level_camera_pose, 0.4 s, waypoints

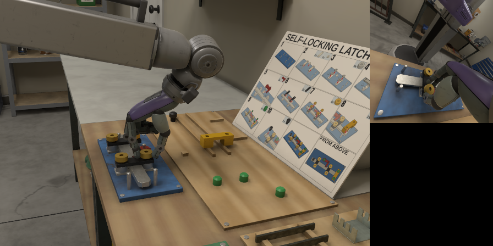R -72 330 706, 0 100 1, -99 0 12, 21, tips 16 28 122, 24 64 123, 6 65 124, -9 31 78, -18 32 70. Base. Camera 376, 1 35 94, 100 -3 0
R482583426500600501401500512021t500500500i500500500m500500500r500500500l500500500 B500500500

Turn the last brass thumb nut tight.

R482583426500600500401500513005t501512497i499495499m500493497r500499496l501499497
